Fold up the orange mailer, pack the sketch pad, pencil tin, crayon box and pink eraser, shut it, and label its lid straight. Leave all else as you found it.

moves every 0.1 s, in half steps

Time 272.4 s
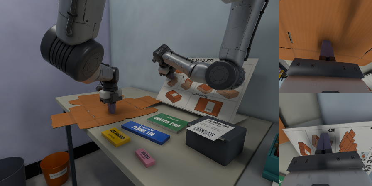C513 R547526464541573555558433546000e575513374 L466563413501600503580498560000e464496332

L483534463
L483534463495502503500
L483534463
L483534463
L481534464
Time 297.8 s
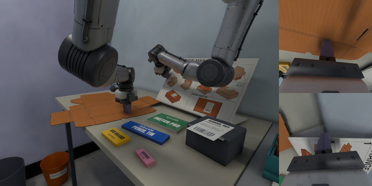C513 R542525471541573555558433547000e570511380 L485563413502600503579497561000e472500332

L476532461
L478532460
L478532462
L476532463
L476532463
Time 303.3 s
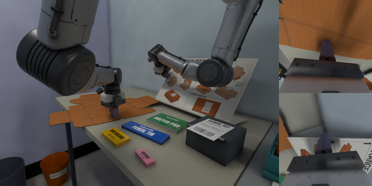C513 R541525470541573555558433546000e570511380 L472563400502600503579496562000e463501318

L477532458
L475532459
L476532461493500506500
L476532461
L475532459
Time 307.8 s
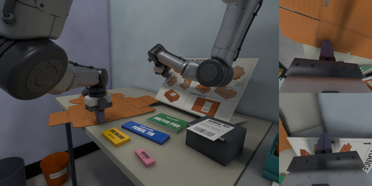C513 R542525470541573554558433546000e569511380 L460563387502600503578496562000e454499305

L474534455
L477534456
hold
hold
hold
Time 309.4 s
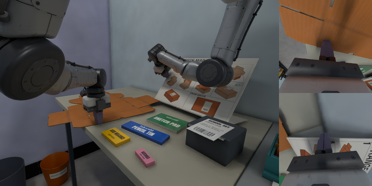C513 R541525470541573554558433546000e569511381 L458563386502600503578497562000e454499304

hold
hold
hold
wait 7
L487518474
L492504484
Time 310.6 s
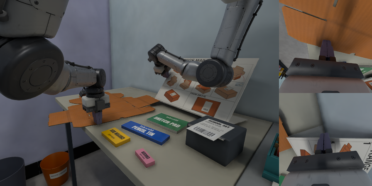C513 R542525471541573554558433546000e569512381 L457563385501600501578499563000e453499304

L513484511
L545466548
L566468582
L576488590
L581500593
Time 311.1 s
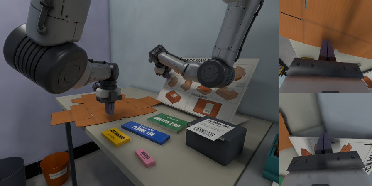C513 R543526471541573555558433547000e570512381 L470558400500600500578500563000e459500317

L582502597e556492599
L582502597e558484601
L580504595e564478599
L573520585e570474592
L561534571
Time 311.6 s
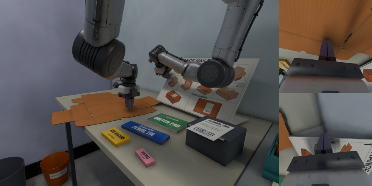C513 R543526471541573555558433546000e570512381 L489561423500600499578501563000e475495343

L538538538
L519532510
L501528487
L499534480
L495534472
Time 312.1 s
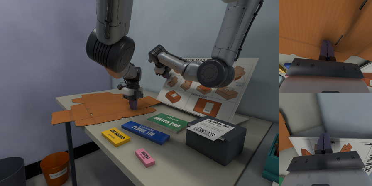C513 R542526471541573555558433547000e570512381 L492563427500600501578500562000e482493349

L487534466
L482536461
L477536458
L475536459
L475536459
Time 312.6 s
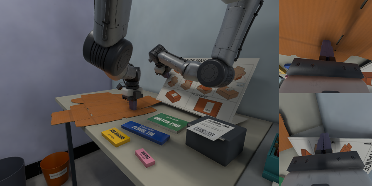C513 R543525471541573555558433546000e570512381 L492563426501600503578497562000e480495346

L473536459
L473536457
L471536458
L471536458
L471536458
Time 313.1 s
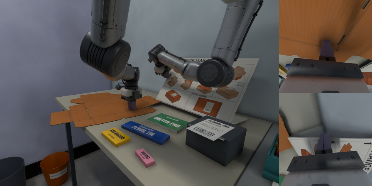C513 R542525471540573555558433547000e570512381 L490563425502600503578497562000e478496344

L471536458
L469536458
L469536458
L469536458
L470536456
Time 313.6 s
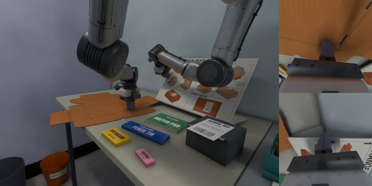C513 R542525471540573555558433547000e570512381 L489563423502600503578497562000e477496343

L470536456
L470536456
L468536456
L468536456
L471536458
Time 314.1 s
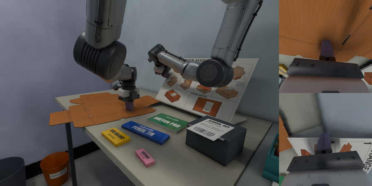C513 R542525471540573555558433547000e570512381 L487563422502600503578497562000e476497341

L471536458
L471536458
L470536456
L470536456
L470536456
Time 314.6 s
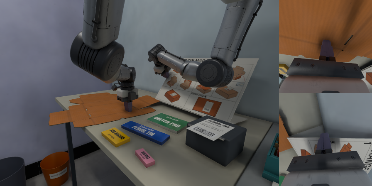C513 R541525471540573555558433547000e569512381 L486563421502600503578497562000e475497340

L471536458
L470536456
L470536456
L473536457
L473536457
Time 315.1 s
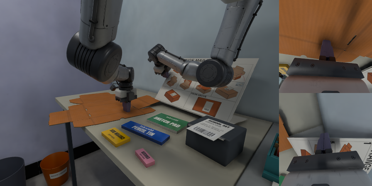C513 R541525471540573555558433547000e569512381 L484563419502600503578497562000e474498338

L473536457
L473536457
L473536457
L473536457
L470536456
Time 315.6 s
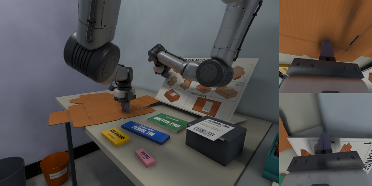C513 R541525471540573555558433547000e569512381 L483563418502600503578497562000e473498337

L470536456
L472536455
L473536457
L473536457
hold
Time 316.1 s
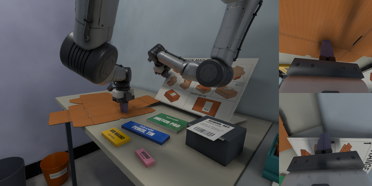C513 R541525471540573555558433547000e569512381 L481563417502600503578497563000e471498335

hold
hold
hold
hold
hold
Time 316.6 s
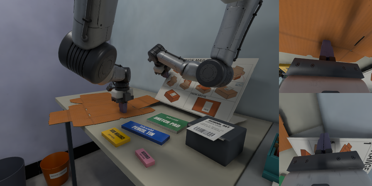C513 R541525471540573555558433547000e569512381 L480563416501600502578498563000e471498335

hold
hold
L487536466
L485536465
L483536463
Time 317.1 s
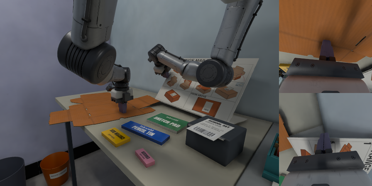C513 R542525471540573555558433546000e570512381 L480563416501600502578497563000e471498335

L482536461
L480536460
L480536460
L478536460
L475536459
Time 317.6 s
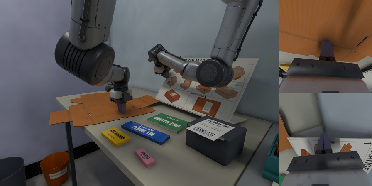C513 R542525471540573555558433547000e570512381 L479563415502600503578497563000e470499333

L475536459
L475536459
L475536457
L475536457e485502483
L473536457
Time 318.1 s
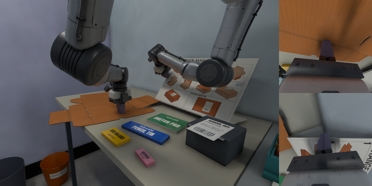C513 R541525471540573555558433547000e569512381 L478563413502600503578497563000e468499332

L473536457
L473536457
L473536457
L473536457
L473536457
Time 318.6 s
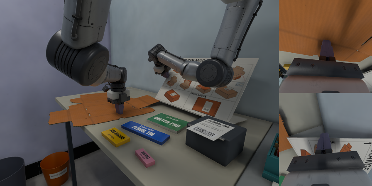C513 R541525471540573555558433547000e569512381 L476563412502600503578496563000e467499331

L472536455
L472536455
L475536457
L475536457
L475536457
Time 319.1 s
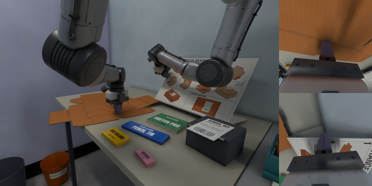C513 R541525471540573555558433547000e569512381 L475563411502600503578496563000e466499329

L473536457
L473536457
L472536455
L472536455
L472536455
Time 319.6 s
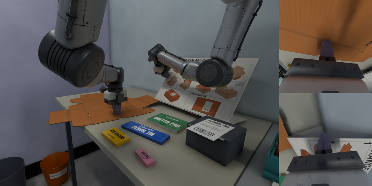C513 R541525471540573555558433547000e569512381 L473563409502600503578496563000e465499328

L472536455
L472536455
L472536455
L472536455
L472536455
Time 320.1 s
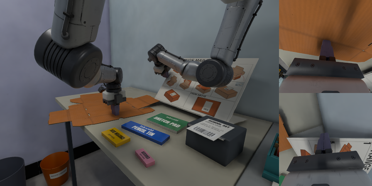C513 R541525471540573555558433547000e569512381 L472563408503600503578496563000e464499327

L472536455
L472536455
L472536455
L472536455
L472536455
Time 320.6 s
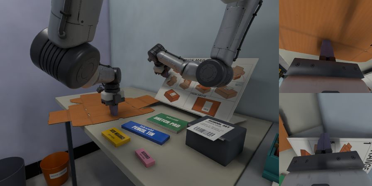C513 R541525471540573555558433547000e569512381 L470563407503600503578496563000e463499325

L472536455
L472536455
L475536457
hold
hold
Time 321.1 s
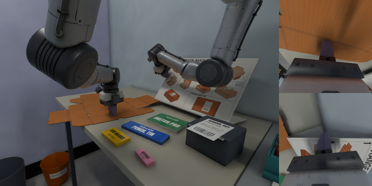C513 R541525471540573555558433547000e569512381 L469563406502600503578496563000e462499324

hold
hold
hold
hold
hold
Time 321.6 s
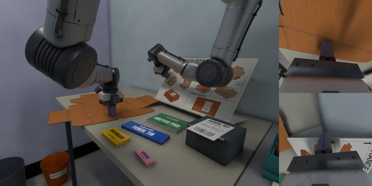C513 R541525471540573555558433547000e569512381 L468563405502600502578497563000e462499324

L483536463
L483536463
L480536462
L480536460
L477536458
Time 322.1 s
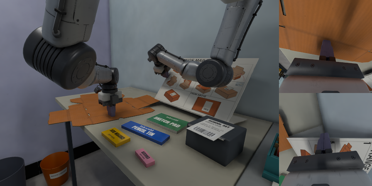C513 R541525471540573555558433547000e569512381 L468563405502600503578497563000e462499323

L477536456
L475536457
L474536455
L474536455
L474536455
